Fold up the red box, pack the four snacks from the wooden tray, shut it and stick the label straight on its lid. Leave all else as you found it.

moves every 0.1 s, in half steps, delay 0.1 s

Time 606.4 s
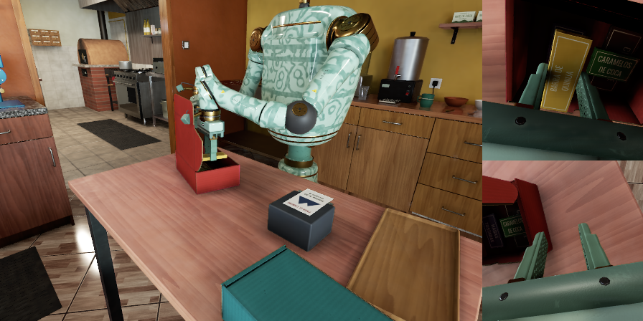C521 R449575516481591463454525585040e498565583 L471585460500600500453500588036e537543433

L501578502
L501562502
L502540499500500500513
L500518500
hold
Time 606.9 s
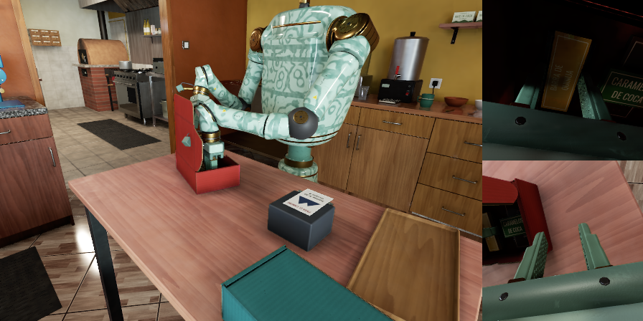C521 R449575516481591463454525585040e498565583 L471603460501600500453500588049e540549438

hold
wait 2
L501474502
R503500497 L504444502
R513508478505502509500 L504414499
R529516454511502519500 L506402492503500503500
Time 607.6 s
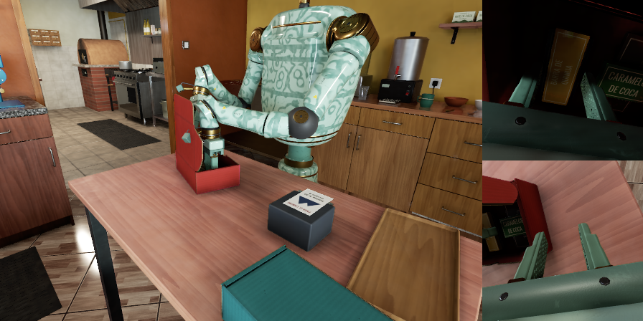C521 R449575516481591463454525585040e498565583 L471597460500600500453500588049e540548436

R544522431518502530500 L514412464508500509500
R549530419519504534500 L524436432516498515500e550494439
R528554426515502530500 L530458411521498519500e578506441
R499576443508502519500 L529470404524498522460e588508449
R477580467 L527476403525498523460e589506456
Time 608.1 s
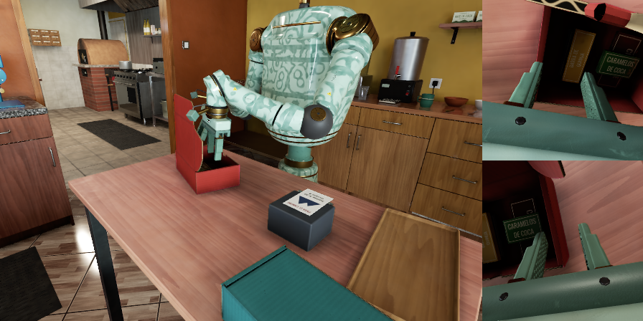C521 R458583499460588475453503588040e503567574 L475578448489599510453486587049e548545424

R474568482500500503469 L525478403524498522460e579502464
R484540493 L509478400523498520487e552496474
R493514498 L485480405518498518500e517490486
R496504501499500498497 L447488429510498512500e465486499
L420496458e425482511
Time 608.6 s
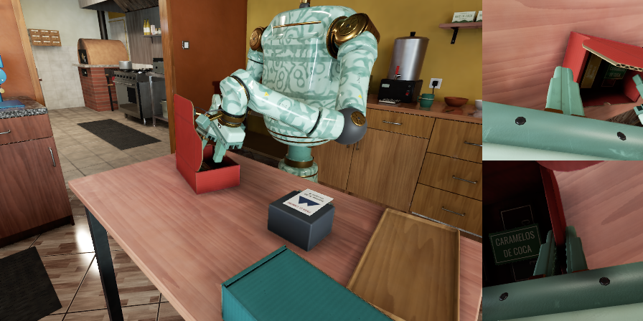C521 R454597494456587477453499588010e498565575 L478572423470591529457460581000e564545415

L425500504e428488520
L453498538e457498521
L495498549e499512514
L526498546
L541502541
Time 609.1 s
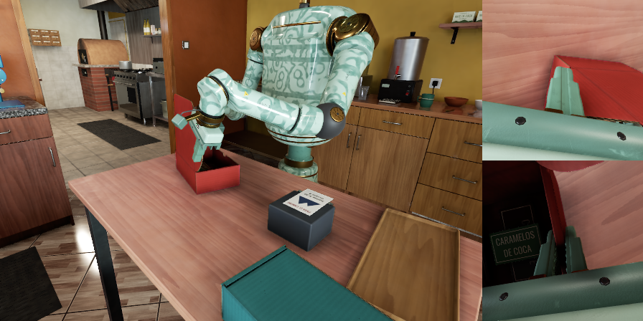C521 R454597494456587477453500588009e498565575 L466572424468590530457458580000e552543419

L539500540
L531500545
L522500550503502500500
L510500549
L502498543
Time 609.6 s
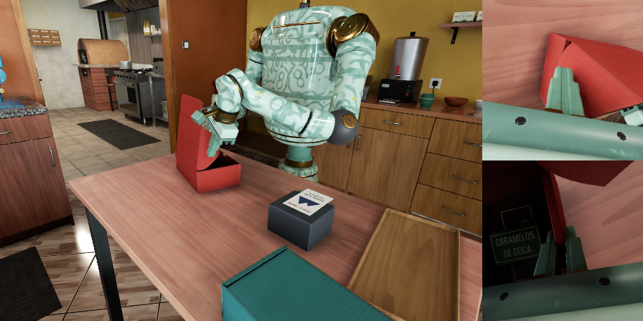C521 R454597494456587476452500588009e497565576 L474572435468590530457458580000e561547419

L496498538e489508515
R497504503 L496496532500500500500e489508515
L513488531496498501500
L529474533490498501500
L523446533486498502500
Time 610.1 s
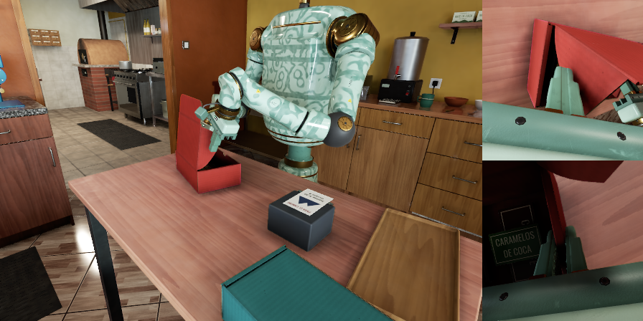C521 R454597494456587476452500588009e497565576 L474571443468590529457459580000e560549421

L501418528481498503500
L483404523480496504500e434442472
L474400519479496503500e424430476
L473398518480496504500e421418478
L469400516480496504500e423408481
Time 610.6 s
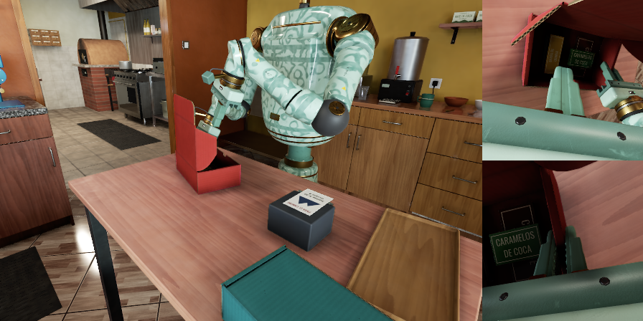C521 R454597494456587476452500588009e497565576 L475551451465593512455472585000e550538415

L455414509484496503500e425416496
L438432501486498502500e432432513
L433464492e448468526
L439490487e468498530
L464504489
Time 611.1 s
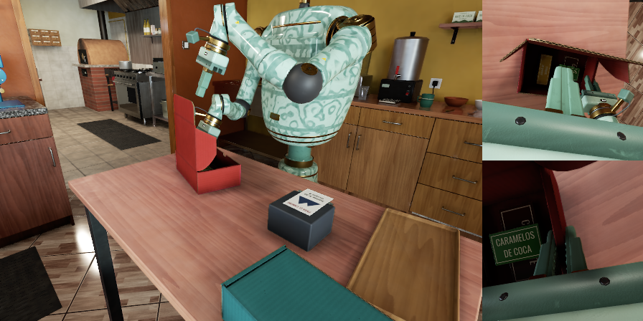C521 R454597494456587476452500588009e497565576 L463531453463593498454483587000e532519416

hold
L499502498
L500502500498500501500
hold
L500500500
